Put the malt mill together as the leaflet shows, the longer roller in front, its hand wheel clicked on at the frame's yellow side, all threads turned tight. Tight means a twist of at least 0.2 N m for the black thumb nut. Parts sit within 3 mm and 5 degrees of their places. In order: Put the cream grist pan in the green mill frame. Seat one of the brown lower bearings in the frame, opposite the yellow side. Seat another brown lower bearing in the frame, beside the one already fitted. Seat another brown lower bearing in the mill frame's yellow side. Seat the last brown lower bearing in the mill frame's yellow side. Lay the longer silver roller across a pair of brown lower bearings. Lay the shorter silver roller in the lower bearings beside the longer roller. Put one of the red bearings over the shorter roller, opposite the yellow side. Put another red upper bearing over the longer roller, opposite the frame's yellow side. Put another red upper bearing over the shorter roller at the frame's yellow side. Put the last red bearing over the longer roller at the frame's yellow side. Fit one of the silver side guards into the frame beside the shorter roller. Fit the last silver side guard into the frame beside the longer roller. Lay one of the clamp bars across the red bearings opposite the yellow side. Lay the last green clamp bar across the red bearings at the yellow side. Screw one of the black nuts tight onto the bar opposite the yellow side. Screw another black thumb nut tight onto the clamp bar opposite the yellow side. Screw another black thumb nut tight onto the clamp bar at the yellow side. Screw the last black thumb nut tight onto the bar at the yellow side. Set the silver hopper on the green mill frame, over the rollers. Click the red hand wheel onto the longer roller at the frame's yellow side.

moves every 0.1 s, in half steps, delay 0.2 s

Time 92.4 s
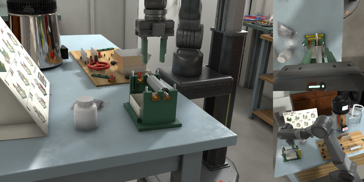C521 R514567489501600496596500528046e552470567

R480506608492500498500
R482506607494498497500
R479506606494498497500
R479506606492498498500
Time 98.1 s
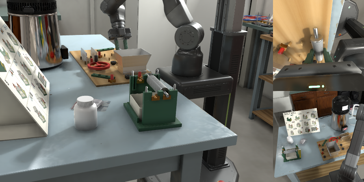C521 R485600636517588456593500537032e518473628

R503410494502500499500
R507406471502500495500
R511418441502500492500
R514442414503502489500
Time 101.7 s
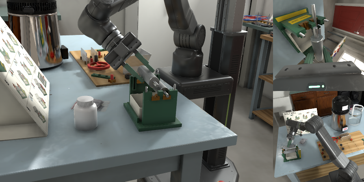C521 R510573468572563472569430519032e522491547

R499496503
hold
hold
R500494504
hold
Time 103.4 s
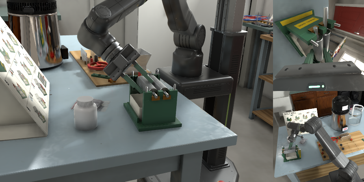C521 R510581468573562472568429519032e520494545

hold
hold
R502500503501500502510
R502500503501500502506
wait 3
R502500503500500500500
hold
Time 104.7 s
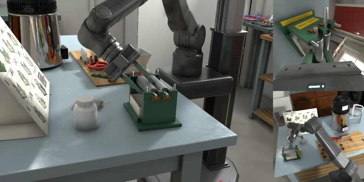C521 R510582469573562472568429519038e520494545

R460462518
R447452523
R438444533499498503500
R440444545501496506488
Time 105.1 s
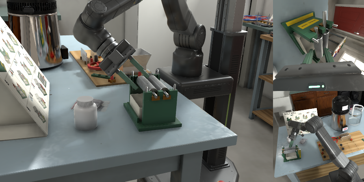C521 R505577470573563472568429519038e519493546

R464466571502492515500
R494494595501486522500
R513508605501482527500
R518516602503480530500
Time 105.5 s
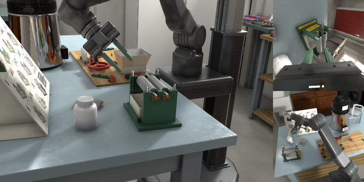C521 R493568480570567475572433521038e516489553

R520518597502480533500
R521518594502480533500
R520518592503480530500
R519518590503480530500
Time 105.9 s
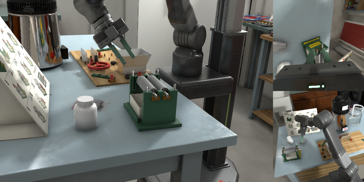C521 R496570502557581483581450530026e526478565

R518518589504480532500
R518516589504480532500
R519518590502480531500
R519520590502482531500
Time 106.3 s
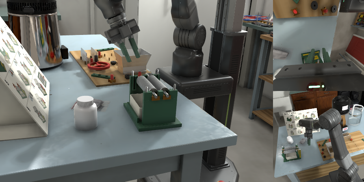C521 R500575521538592492585468542026e537469576

R518528593503482530500
R518536589503482530500
R513548573503484526500
R510552550502488520500
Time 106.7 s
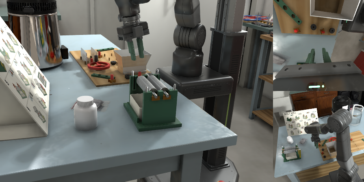C521 R504580541517599497584487553026e549464589

R504546528501492513500
R500532512500494509500
R499516503
hold
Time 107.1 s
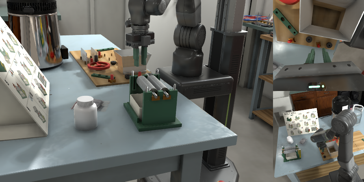C521 R506590552502600499579499561026e552463592

R501500502
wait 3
R500500500
hold
R500500500
hold
hold
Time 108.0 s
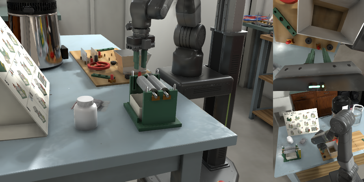C521 R506592552500600500578500562026e552463591

R501514502500492500500
R501528502500484500500
R501532502
R501528502500496500500
R501518502
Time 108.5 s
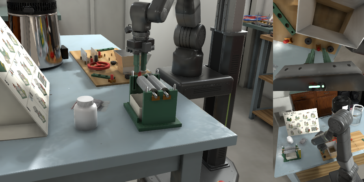C521 R506596553500600500574500567026e550464588

hold
hold
R498498501500500500474
hold
R501500502
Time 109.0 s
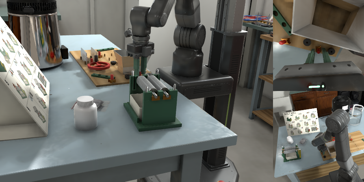C521 R506600553500600500573500568026e548465585

hold
R501498502
R500482500500498500500
R500464496500496500500
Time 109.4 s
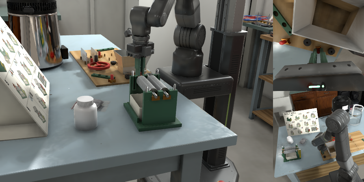C521 R506599553500600500573500568010e548465585

R503444480500488500500
R505430460500482500500
R506432433500476500500
R507444411500472500500
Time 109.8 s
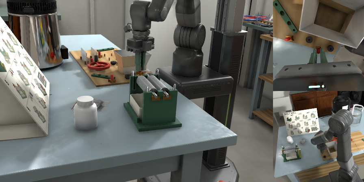C521 R506592551500600500570500571010e551463590

R508458399500470500500
R508466397500468500500
R510470396499466498500
R509472394499466498500
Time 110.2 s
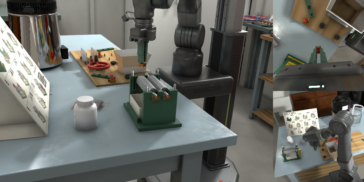C521 R508580533500600500555500584010e554463588

R509472394498464501500
R509472394498464501500
R510470396499464498500
R507472395499466498500
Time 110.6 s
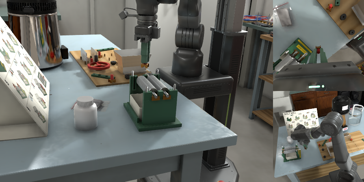C521 R510574510500600501531500595010e552467576

R507472395498466501500
R508472397498466501500
R510470396499468498500
R510472396499470498500
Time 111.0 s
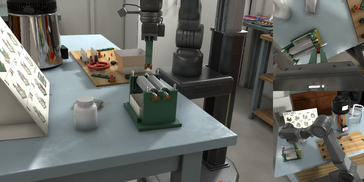C521 R511568486500600501505499600010e550473562

R510478396498472501500
R509488401498474501500
R508518429498482501500
R503548461498490501500
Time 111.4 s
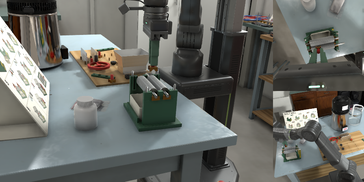C521 R513562463500600500482500598010e549483546

R500548488
R500536500
R501518502
hold
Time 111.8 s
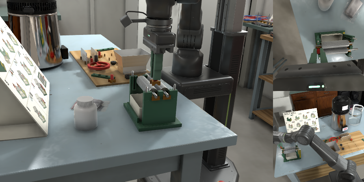C521 R514569452499600500472500596010e549491536

R502498503
hold
hold
R502502503499500498500
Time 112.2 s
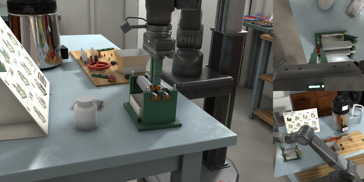C521 R514572452499600500473500596010e549491536

R502506503
R500506504
R499504503
R498500501
